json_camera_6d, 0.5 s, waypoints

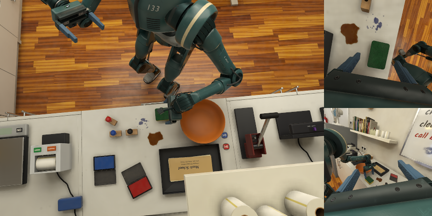R -263 -271 715, 72 69 -7, -60 58 -55, 110. L 25 22 1014, -33 22 92, -8 -98 20, 98. Camera 1080, 0 -20 -98
{"right": {"position": [-0.263, -0.271, 0.715], "rotation": [0.338, -0.433, -0.836, -0.604, 0.581, -0.545], "gripper": 0.110}, "left": {"position": [0.025, 0.022, 1.014], "rotation": [-0.939, 0.008, -0.344, -0.082, -0.976, 0.202], "gripper": 0.098}}

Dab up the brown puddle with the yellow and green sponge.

{"right": {"position": [-0.263, -0.271, 0.714], "rotation": [0.337, -0.433, -0.836, -0.604, 0.582, -0.545], "gripper": 0.110}, "left": {"position": [0.023, 0.023, 1.024], "rotation": [-0.950, 0.020, -0.312, -0.082, -0.979, 0.187], "gripper": 0.098}}
